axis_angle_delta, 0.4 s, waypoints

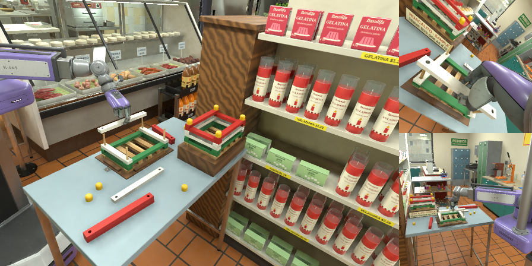R 584 272 149, 0 0 -100, 97 -24 0, 19, tips 15 30 122, 23 64 123, 6 64 123, -8 29 64, -17 31 56. Base. Camera 1211 -476 656, -29 81 -50, 92 39 9

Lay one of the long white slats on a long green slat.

position: 0.0 -0.2 -1.2; rotation: -0.24 -0.25 0.94 1.4; gripper: 0.4; thumb: 0.2 1.7 -0.6; index: -0.1 -0.9 -0.2; middle: 0.0 -0.9 -0.3; ring: 0.0 0.0 -0.1; little: 0.1 0.0 0.1
base: 0.0 0.0 0.0
